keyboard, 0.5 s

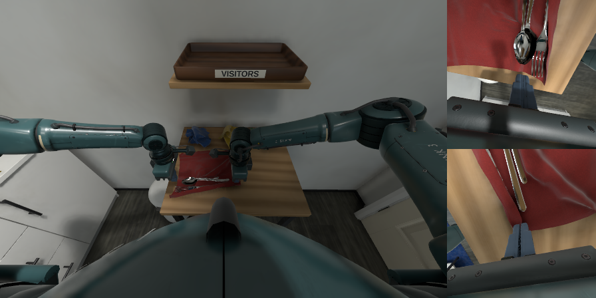R 50 507 302, 0 100 0, -3 0 100, 2. L -186 488 293, 1 100 -1, 0 -1 -100, 0. Base. Head 0 48. Camera 535, 0 74 67, 100 0 0

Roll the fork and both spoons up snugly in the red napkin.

L> d9 f17 w37 z4
